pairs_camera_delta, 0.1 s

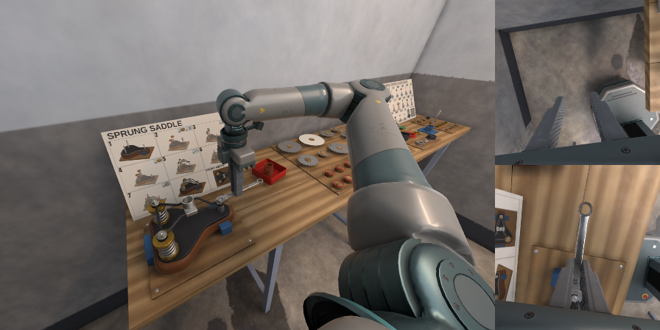R -34 78 557, 0 81 58, 54 49 -69, 13. L -521 179 273, 0 82 57, 86 -29 42, 44. Base. Head -38 35. Camera 487, 0 -82 -57

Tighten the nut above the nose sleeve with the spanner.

R: position x=+6 y=+7 z=-12 rotation rx=-1.1 ry=+11.1 rz=+7.7 grip=-13 | L: position x=+0 y=+0 z=+0 rotation rx=+0.1 ry=+0.0 rz=+0.0 | base forward=+0 left=+0 turn_left=+0.0 | head pan=+0.1 tilt=+0.0
